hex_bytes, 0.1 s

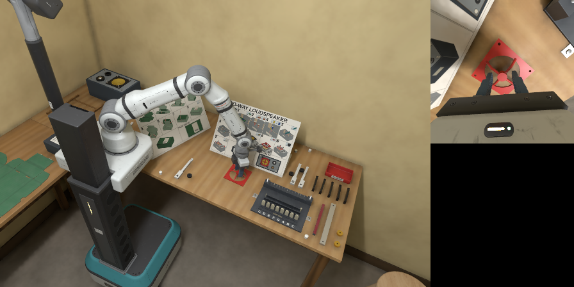R 180 1182 1072, -1 100 0, 27 0 -96, 42. Base. Camera 2012, 3 68 73, 100 -5 0

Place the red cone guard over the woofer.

80C7FE8278008008009E5800800800
